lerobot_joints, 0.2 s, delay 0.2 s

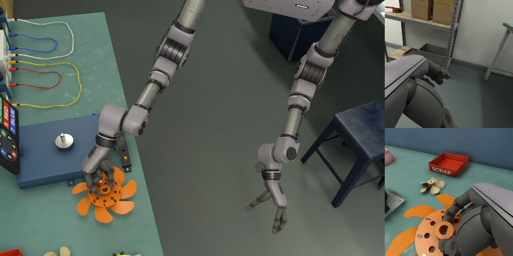R joints 19 14 69 12 -44 56, 631 -385 891, 36 44 -82, 68 -73 -9, 12, tips 12 27 124, 22 65 125, 5 44 64, -12 41 57, -27 38 53. L joints 0 -11 71 117 24 -61, 511 122 750, 63 -32 -71, -49 -87 -4, 96, tips 15 12 123, 26 -105 124, 5 -106 125, -16 -106 122, -40 -102 103. Torso joints 568. Base. Camera 1168 -57 1978, -61 -9 -78, -25 96 8
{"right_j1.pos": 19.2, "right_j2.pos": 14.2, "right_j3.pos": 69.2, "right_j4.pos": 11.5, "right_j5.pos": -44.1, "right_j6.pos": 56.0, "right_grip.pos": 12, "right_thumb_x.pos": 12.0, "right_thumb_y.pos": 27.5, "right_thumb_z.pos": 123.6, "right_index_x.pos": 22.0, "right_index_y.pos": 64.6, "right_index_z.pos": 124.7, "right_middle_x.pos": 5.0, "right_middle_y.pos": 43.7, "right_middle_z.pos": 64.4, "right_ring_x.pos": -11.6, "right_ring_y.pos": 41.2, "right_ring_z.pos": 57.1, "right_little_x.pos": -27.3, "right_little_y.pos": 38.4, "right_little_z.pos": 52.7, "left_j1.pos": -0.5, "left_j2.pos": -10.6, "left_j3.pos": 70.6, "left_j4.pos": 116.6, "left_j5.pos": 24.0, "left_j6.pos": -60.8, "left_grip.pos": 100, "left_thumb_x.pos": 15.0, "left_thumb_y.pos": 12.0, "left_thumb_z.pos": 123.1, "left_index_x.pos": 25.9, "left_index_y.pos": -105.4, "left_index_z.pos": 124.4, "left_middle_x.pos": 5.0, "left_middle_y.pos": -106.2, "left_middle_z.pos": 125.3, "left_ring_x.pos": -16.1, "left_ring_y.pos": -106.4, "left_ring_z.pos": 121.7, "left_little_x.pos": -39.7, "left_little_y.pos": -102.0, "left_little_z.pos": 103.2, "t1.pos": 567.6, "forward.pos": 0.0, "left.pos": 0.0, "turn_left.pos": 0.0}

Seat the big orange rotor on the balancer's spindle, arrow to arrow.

{"right_j1.pos": 14.3, "right_j2.pos": 14.1, "right_j3.pos": 77.8, "right_j4.pos": -5.6, "right_j5.pos": -51.6, "right_j6.pos": 81.9, "right_grip.pos": 0, "right_thumb_x.pos": 20.3, "right_thumb_y.pos": 58.6, "right_thumb_z.pos": 111.5, "right_index_x.pos": 19.1, "right_index_y.pos": 34.8, "right_index_z.pos": 110.7, "right_middle_x.pos": 5.0, "right_middle_y.pos": 44.8, "right_middle_z.pos": 62.7, "right_ring_x.pos": -11.6, "right_ring_y.pos": 42.2, "right_ring_z.pos": 56.3, "right_little_x.pos": -27.3, "right_little_y.pos": 39.3, "right_little_z.pos": 50.9, "left_j1.pos": -0.4, "left_j2.pos": -10.6, "left_j3.pos": 70.5, "left_j4.pos": 116.4, "left_j5.pos": 24.0, "left_j6.pos": -60.7, "left_grip.pos": 100, "left_thumb_x.pos": 15.0, "left_thumb_y.pos": 11.9, "left_thumb_z.pos": 123.1, "left_index_x.pos": 25.9, "left_index_y.pos": -105.4, "left_index_z.pos": 124.4, "left_middle_x.pos": 5.0, "left_middle_y.pos": -106.2, "left_middle_z.pos": 125.3, "left_ring_x.pos": -16.1, "left_ring_y.pos": -106.4, "left_ring_z.pos": 121.7, "left_little_x.pos": -39.7, "left_little_y.pos": -102.0, "left_little_z.pos": 103.2, "t1.pos": 567.7, "forward.pos": 0.2, "left.pos": 0.1, "turn_left.pos": 0.0}
